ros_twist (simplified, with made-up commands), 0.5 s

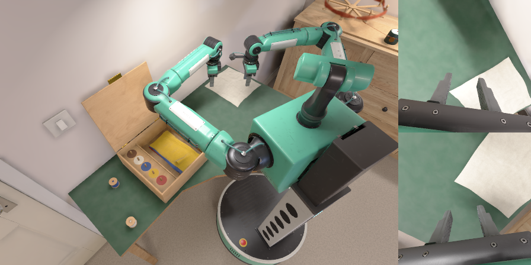R 509 -118 179, -1 0 -100, 90 -44 -2, 45. L 595 50 184, 0 0 -100, 90 -44 0, 45. Base. Camera -190 538 1019, 51 -26 -82, -48 -88 -2

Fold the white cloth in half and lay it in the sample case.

right_twist: {linear: {x: 0.108, y: -0.117, z: -0.051}, angular: {x: 0.01, y: 0.00, z: 0.59}}
right_gripper: {position: 0.045}
left_twist: {linear: {x: 0.004, y: -0.082, z: -0.050}, angular: {x: -0.01, y: 0.00, z: 0.59}}
left_gripper: {position: 0.045}
cmd_vel: {linear: {x: 0.000, y: 0.000}, angular: {z: 0.000}}
